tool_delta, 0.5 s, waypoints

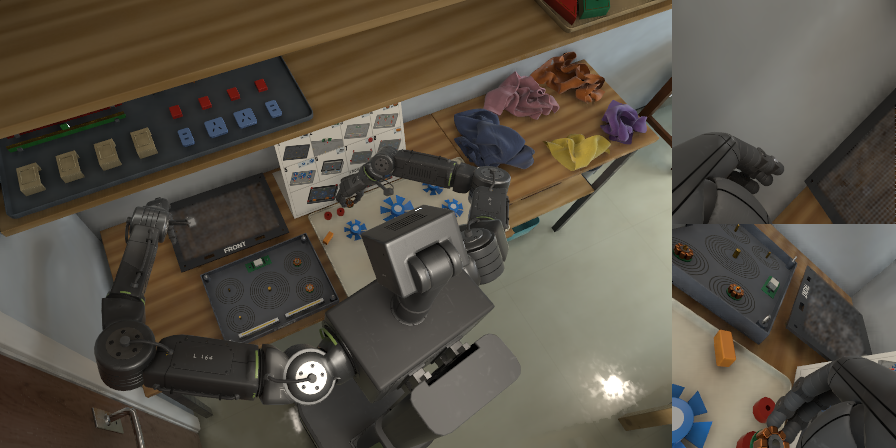R 95 1284 762, 1 100 1, -97 1 -24, 19, tips 13 23 104, 20 55 105, 5 54 105, -8 34 50, -18 33 45. L -373 1078 567, 0 100 0, 33 0 -94, 81, tips 13 10 103, 18 -89 104, 3 -90 105, -11 -90 102, -24 -88 86. Base. Camera 1362, 4 88 47, 100 -4 0

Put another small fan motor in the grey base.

R583618492499500505485t501508498i499496499m500496498r499501498l500501498 L499500500 B500500500
